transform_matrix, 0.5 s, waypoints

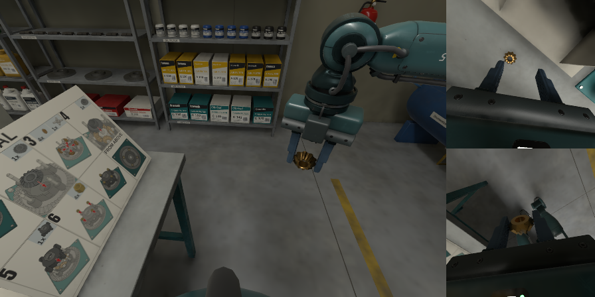R 397 -160 209, 0 0 -100, -50 -87 0, 42. L 446 514 168, 5 -14 -99, -94 -34 0, 58. Base. Camera 114 0 475, 77 0 -64, 0 -100 0
right matrix: 0.867 -0.499 0.004 0.397 -0.499 -0.867 -0.004 -0.160 0.006 0.001 -1.000 0.209; gripper: 0.042
left matrix: 0.338 -0.940 0.046 0.446 -0.930 -0.341 -0.137 0.514 0.145 0.003 -0.989 0.168; gripper: 0.058
base: 0.000 0.000 0.000

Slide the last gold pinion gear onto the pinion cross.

right matrix: 0.866 -0.499 0.004 0.397 -0.499 -0.866 -0.004 -0.160 0.006 0.002 -1.000 0.209; gripper: 0.032
left matrix: 0.658 -0.736 0.159 0.454 -0.713 -0.677 -0.180 0.545 0.240 0.005 -0.971 0.045
